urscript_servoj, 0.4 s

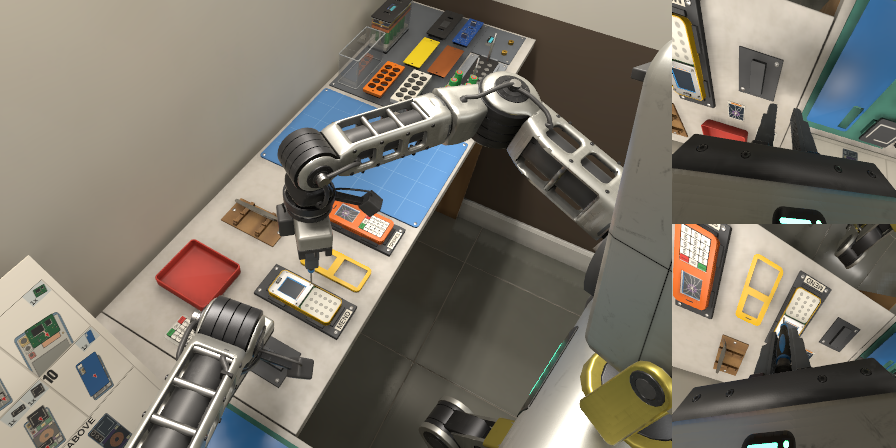R joints 100 14 -92 82 -81 92 -162, 462 -12 110, 0 0 -100, -78 63 0, 16. L joints 115 48 -118 117 92 -67 80, 428 177 61, 20 -7 -98, -22 97 -11, 20. Torso joints 303. Base. Camera 160 307 759, 38 -48 -79, -76 -65 3
servoj([1.7417, 0.2377, -1.6010, 1.4376, -1.4067, 1.6056, -2.8316]) # right
rq_move(218) # right
servoj([2.0024, 0.8420, -2.0589, 2.0478, 1.5976, -1.1611, 1.3929]) # left
rq_move(208) # left
set_torso([0.303])
set_base([0.000, 0.000, 0.0000])

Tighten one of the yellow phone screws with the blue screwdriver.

servoj([1.7406, 0.2331, -1.6167, 1.4308, -1.4046, 1.5907, -2.5110]) # right
rq_move(255) # right
servoj([2.0015, 0.8415, -2.0589, 2.0460, 1.5982, -1.1608, 1.3916]) # left
set_base([0.000, 0.000, -0.0001])
